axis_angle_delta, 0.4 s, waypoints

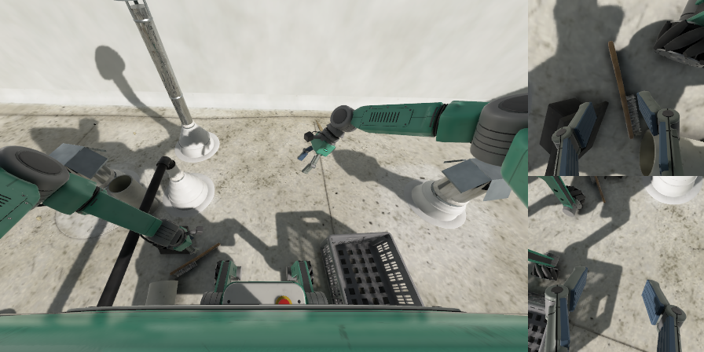R 557 -155 459, -17 50 -85, 99 9 -15, 65. L 319 312 195, 7 -11 -99, -84 -55 0, 50. Base. Head 0 54. Camera 115 0 1001, 58 0 -82, 0 -100 0

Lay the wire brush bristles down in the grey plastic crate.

right position: 0.0 0.0 -0.1
left position: 0.6 -1.0 -15.2; rotation: -0.14 -0.49 0.86 1.2
base: 0.0 0.0 0.0
head: -0.1 0.0
